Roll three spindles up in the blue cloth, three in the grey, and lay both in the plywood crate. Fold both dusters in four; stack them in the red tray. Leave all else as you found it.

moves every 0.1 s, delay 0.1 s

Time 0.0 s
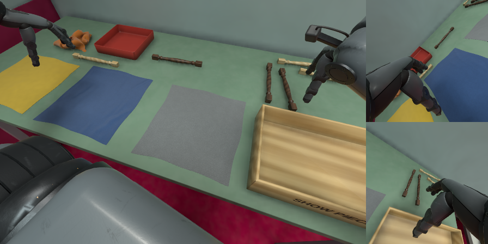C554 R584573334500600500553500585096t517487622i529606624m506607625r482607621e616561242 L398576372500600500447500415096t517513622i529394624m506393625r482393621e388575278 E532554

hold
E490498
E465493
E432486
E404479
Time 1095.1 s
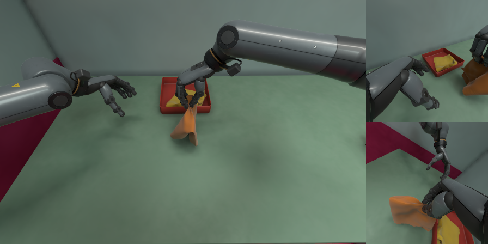C549 R505590349497599487401499516000t516541622i524556625m506556625r487551621e598538297 L452595354552585494488500401080t517502623i528405625m506405625r483405621e375545257 E500549

R502486502496510501500 L503494500499499496500
R502488502497510500500 L503496500500498497500
R502490501497510500500 L503497500500498497500
R502493501498510501500 L503497499
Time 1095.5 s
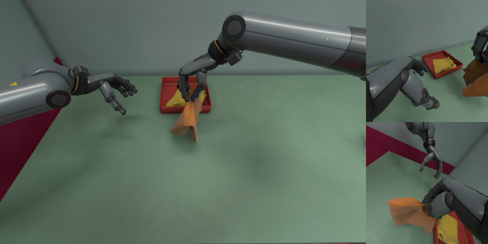C549 R506584350494598482405500530000t516541622i524555624m506556625r487551621e599535295 L454593354556582494490500400080t517502623i528405625m506405625r483405621e375545257 E500549

R502496502498510501500 L503497500500499498500
R503497502499510501500t503514495 L503498500500499498500
R502498502499511501500 L504499500
R502498502499511500500 L504498500500499499500
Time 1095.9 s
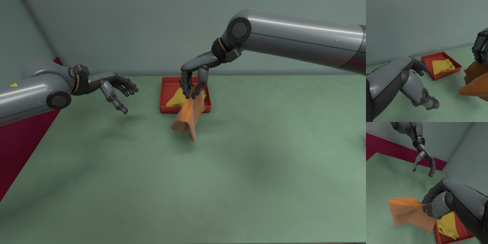C549 R507582350490598481410499544000t516541622i524556624m506557625r487551621e601533293 L455592354559581495492500400080t517502623i528405625m506405625r483405621e375545256 E500549

R502498502500510500500i499489496r500499500e504492494 L504498500500499498500
R503498502500510501500t503515494 L503499500500499498500
R503498502499511501500 L503499499
R502498502499511500500 L504498499500499499500
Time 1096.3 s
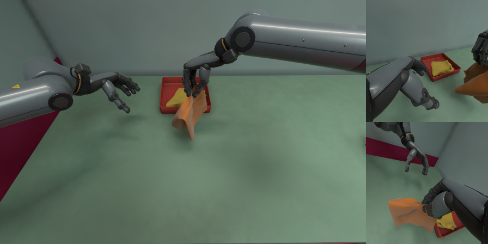C549 R508582352486597482419499559000t515541622i524555625m506557625r487550621e603531290 L457591355561579496493500400080t517502623i528405625m506405625r483405621e375546257 E500549

R502498502500511500500 L504498500500499498500
R503498502500511500500 L503499500
R502498501499510501500 L503499500500499499500
R502498502499510501500 L504499500500499498500
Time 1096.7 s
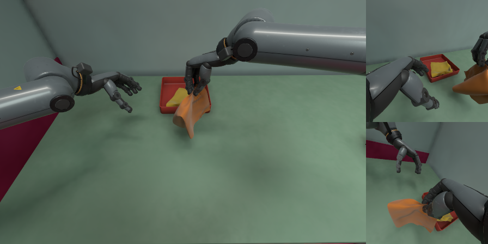C549 R509581353482597483430499571000t515541622i524555625m506557625r487550621e605529288 L459590354562578496494500400080t517502623i528405625m506405625r483405621e375546257 E500549

R502499502500511500500 L504499500
R502499502500511500500 L503499500500499499500
R502499501500510500500e501494496 L503498500500499499500
R502499502500510500500 L503499500500499499500
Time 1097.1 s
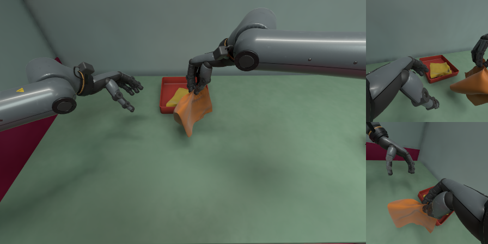C549 R509580354479597486442500582000t515541622i524555625m506557625r487550621e606528286 L460590355564577497496500400080t517502623i528405625m506405625r483405621e375547257 E500549

R502500502500511500500 L503499500500499499500
R503500502500511500500 L504500500
R502500501500510500500 L504500500500499499500
R502500501500510500500 L503499500
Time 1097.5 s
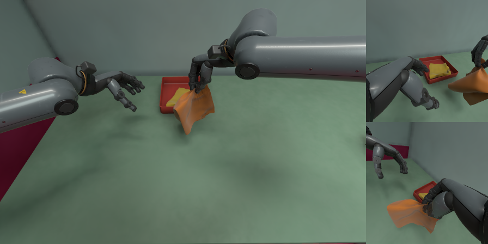C549 R510580354477597489456500590000t515541622i524555625m506557625r487550621e606526285 L462589355565576498497500400080t517502623i528405625m506405625r483405621e375547258 E500549

R502500502500511500500 L503499500500499500500
R502500502500511500500 L503499500
R501500501500510500500 L503500500500499499500
R502500501500510500500 L504500500
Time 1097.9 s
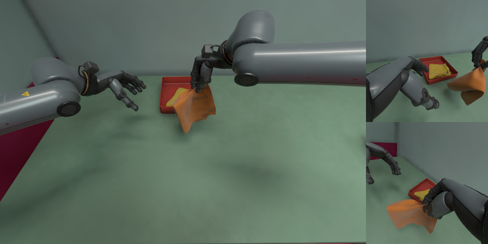C549 R511580355475597493472500596000t515541622i524555625m506557625r487550621e607526285 L463589355565576499498500400080t517502623i528405625m506405625r483405621e375548259 E500549

R502500501500511500500 L504499500500499499500
R501500502500511500500 L504499500
R501500502500510499500 L503500500500499500500
R502500501500509499500m500494497 L503500500500499500500
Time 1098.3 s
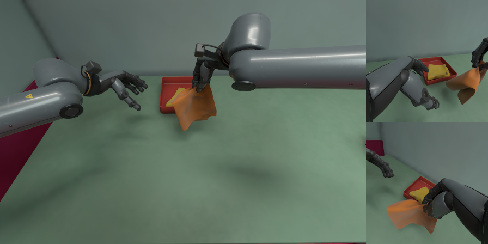C549 R512580356474597497488500599000t515541622i524555625m506557625r487550621e606526286 L465589355566575500499500400080t517502623i528405625m506405625r483405621e375550259 E500549

R502500501500508500500
R501500501500506500500e498496501 L502499500
R500500500500504500500 L501499500500500499500
R500499500
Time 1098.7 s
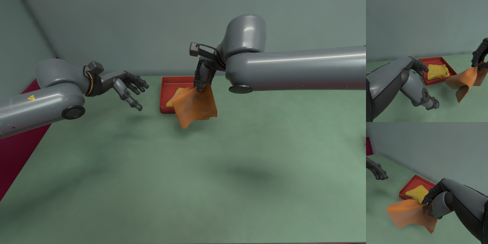C549 R512580357474597500498500600000t515541622i524555625m506557625r487550621e605526287 L466589355566575500500500400080t517502623i528405625m506405625r483405621e376550260 E500549

R500500500 L500500500
hold
hold
hold
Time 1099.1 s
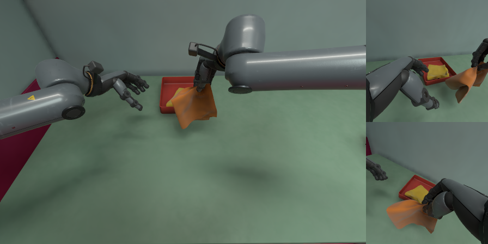C549 R512580357474597500499500600000t515541622i524555625m506557625r487550621e605525287 L466589355567574500500500400080t517502623i528405625m506405625r483405621e376550260 E500549

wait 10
L502499499500499500500
L505499498500498500500
L511498496500497500500
L515498495500496500500
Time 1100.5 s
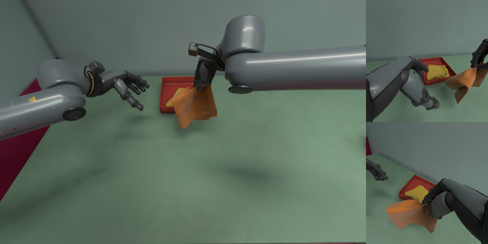C549 R512580357475597500499500600000t515541622i524555625m506557625r487550621e605525287 L467589355567574501502500400080t517502623i528405625m506405625r483405621e376551260 E500549

L519498494500495501500
L521497493500495500500
L522496493500495500500
L521497493500495500500
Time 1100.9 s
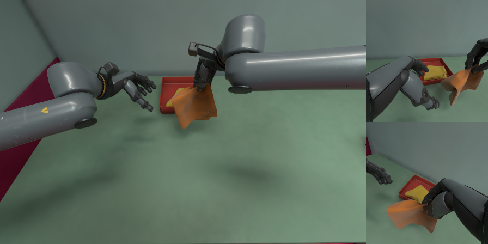C549 R512580357475597500499500600000t515541622i524555625m506557625r487550621e605525287 L475587352567574505508500400080t517502623i528405625m506405625r483405621e377557263 E500549

L520498494501496500500
L518499496501497500500
L516501497
L514502497
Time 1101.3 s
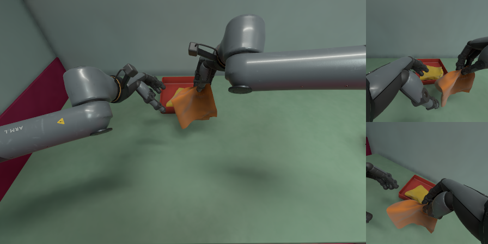C549 R512580357475597500499500600000t515541622i524555625m506557625r487550621e605525287 L483586350566574510515500401080t517502623i528405625m506405625r483405621e381564269 E500549

L513502498
L512502498e506503509
L512502498e507504509
L512502499
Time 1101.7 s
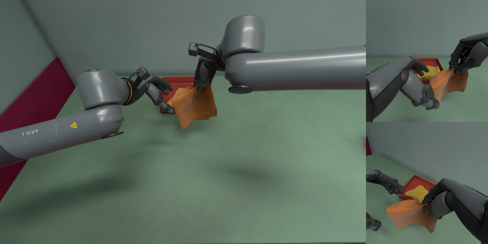C549 R512580357475597500499500600000t515541622i524555625m506557625r487550621e605525287 L489587349566575510515500401080t517502623i528405625m506405625r483405621e384567273 E500549

L512502499
L510501499
L506501499
L504501499
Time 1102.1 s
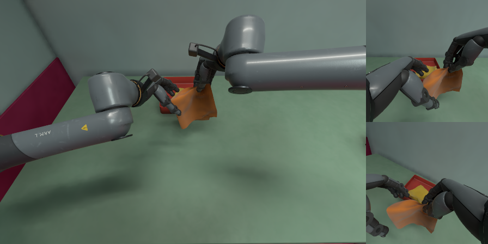C549 R512580357475597500499500600000t515541622i524555625m506557625r487550621e605526287 L494588348566575510515501401080t517502623i528405625m506405625r483405621e387570277 E500549

hold
hold
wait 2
Lt500494500i499505500m500505500r501506500
L501499500
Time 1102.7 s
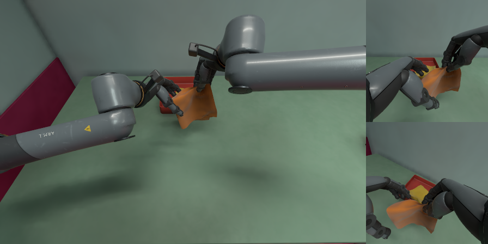C549 R512580357474597500499500600000t515541622i524555625m506557625r487550621e605526287 L495589348566575510515501401080t517501623i528405625m506405625r483406621e387571277 E500549

L502499501t500494500i499505500m500505500r500505500
Lt500494500i499505500m500505500r500505500
L501500500t500494500i499505500m500505500r500505500
Lt500495500i500505500m500505500r500505500
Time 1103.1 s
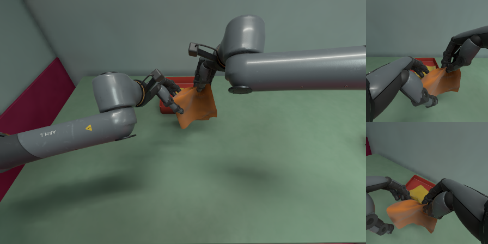C549 R512580357474597500499500600000t515541622i524555625m506557625r487550621e605526287 L496588349566575510515501401064t517493623i527413625m506412625r484413621e388571278 E500549

Lt500495500i500505500m500505500r500505500
Lt500496500i500505500m500505500r500505500
Lt500496500i500505500m500505500r500505500
Lt500496500i500505500m500505500r500505500
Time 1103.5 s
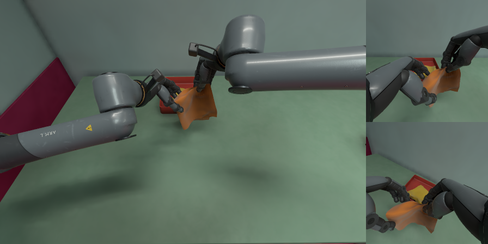C549 R512580357474597500499500600000t515541622i524555625m506557625r487550621e605526287 L496588349566575510515501401052t517488623i527419625m506419625r484420621e388571278 E500549

Lt500496500i500505500m500505500r500505500
Lt500496500i500505500m500505500r500505500
Lt500496500i500505500m500505500r500505500
Lt500496500i500505500m500505500r500505500
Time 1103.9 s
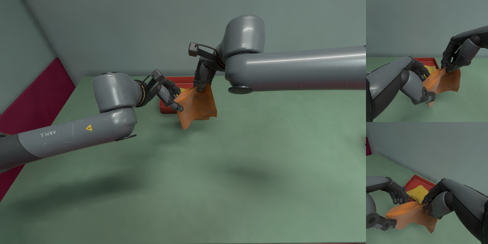C549 R512580357474597500499500600000t515541622i524555625m506557625r487550621e605526287 L496588349566575510515501401041t517483623i526425625m506425625r485426621e388571278 E500549

Lt500496500i500505500m500505500r500505500
Lt500496500i500505500m500505500r500505500
Lt500496500i500505500m500505500r500505500
Lt500496500i500505500m500505500r500505500
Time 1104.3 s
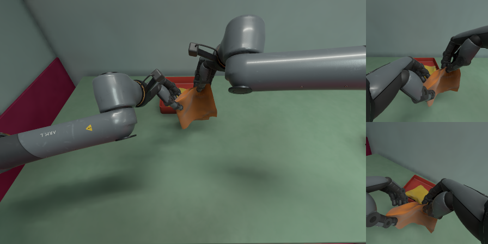C549 R512580357474597500499500600000t515541622i524555625m506557625r487550621e605526287 L496588349566575510515501401031t517479623i525431625m506431625r486432621e388571278 E500549

Lt500496500i500505500m500505500r500505500
Lt500496500i500505500m500505500r500505500
Lt500496500i500505500m500505500r500505500
Lt500495500i499505500m500505500r500505500
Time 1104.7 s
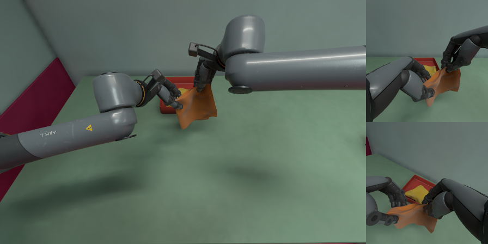C549 R512580357474597500499500600000t515541622i524555625m506557625r487550621e605526287 L496588349566575510515501401020t517474624i525437625m506438625r486438621e388571278 E500549

Lt500495500i499506500m500506500r500505500
Lt500495500i499506500m500506500r500505500
Lt500495500i499506500m500506500r500505500
Lt500495500i499507500m500506500r500505500
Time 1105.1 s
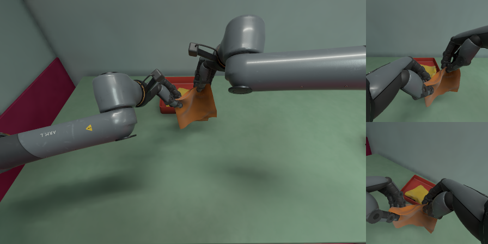C549 R512580357474597500499500600000t515541622i524555625m506557625r487550621e605526287 L496588349566575510515501401008t517468624i524444625m506445625r487445621e388571278 E500549

Lt500495500i499507499m500506500r500505500
Lt500495500i499506499m500506500r500505500
Lt500493499m500504499r500504500
Lt500493498i500505498m500504498
